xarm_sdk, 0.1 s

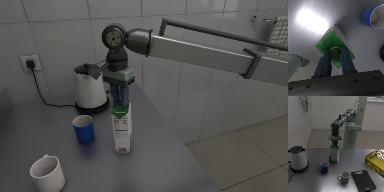R 319 991 209, 0 0 -100, 74 67 -1, 26. Camera -221 1073 539, 83 -26 -50, -30 -95 -1
arm.set_servo_cartesian([319.5, 991.3, 209.5, -179.7, 0.0, 132.4])
arm.set_gripper_position(233)

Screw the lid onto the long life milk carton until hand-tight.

arm.set_servo_cartesian([319.5, 991.3, 200.9, -179.7, 0.0, 131.9])
arm.set_gripper_position(323)
